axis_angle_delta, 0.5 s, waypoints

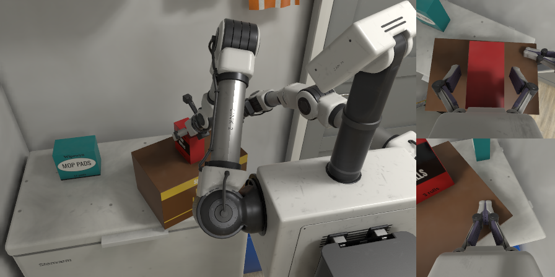R 722 136 216, 17 83 -54, 98 -20 0, 0. L 605 239 294, 62 26 -74, 38 -93 0, 96. Camera -411 368 1116, 75 -15 -64, -19 -98 0

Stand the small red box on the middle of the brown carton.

right position: -0.1 -0.1 -0.7; rotation: -0.98 0.19 0.10 0.9; gripper: 4.0
left position: -1.9 3.3 8.6; rotation: -0.10 0.99 0.03 0.1
